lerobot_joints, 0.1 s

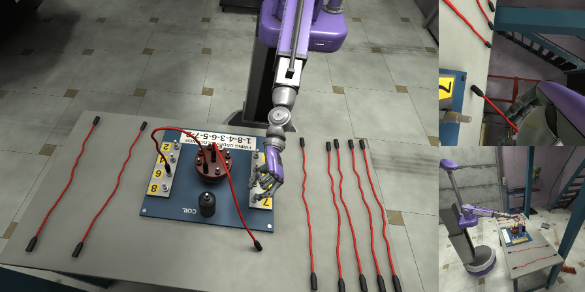R joints 5 72 75 -72 -4 15, 773 -101 122, 55 -62 -56, 81 56 18, 28, tips 15 26 122, 24 69 123, 6 69 123, -8 31 78, -18 32 70. Torso joints 715. Base. Camera 1114 -183 823, -57 -5 -82, -12 99 2
{"j1.pos": 5.3, "j2.pos": 71.5, "j3.pos": 75.3, "j4.pos": -72.2, "j5.pos": -4.2, "j6.pos": 14.5, "grip.pos": 30, "thumb_x.pos": 14.9, "thumb_y.pos": 26.2, "thumb_z.pos": 122.1, "index_x.pos": 23.6, "index_y.pos": 68.8, "index_z.pos": 123.2, "middle_x.pos": 6.1, "middle_y.pos": 68.8, "middle_z.pos": 123.1, "ring_x.pos": -8.4, "ring_y.pos": 31.1, "ring_z.pos": 77.9, "little_x.pos": -18.4, "little_y.pos": 31.8, "little_z.pos": 70.1, "t1.pos": 714.7, "forward.pos": 0.0, "left.pos": 0.0, "turn_left.pos": 0.0}

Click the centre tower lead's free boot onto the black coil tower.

{"j1.pos": -0.8, "j2.pos": 72.2, "j3.pos": 124.6, "j4.pos": -79.7, "j5.pos": -20.8, "j6.pos": 30.6, "grip.pos": 30, "thumb_x.pos": 15.1, "thumb_y.pos": 26.2, "thumb_z.pos": 122.1, "index_x.pos": 23.6, "index_y.pos": 69.0, "index_z.pos": 123.4, "middle_x.pos": 5.8, "middle_y.pos": 68.1, "middle_z.pos": 123.1, "ring_x.pos": -8.4, "ring_y.pos": 31.0, "ring_z.pos": 77.7, "little_x.pos": -18.1, "little_y.pos": 31.7, "little_z.pos": 70.1, "t1.pos": 714.7, "forward.pos": 0.0, "left.pos": -0.1, "turn_left.pos": 0.0}
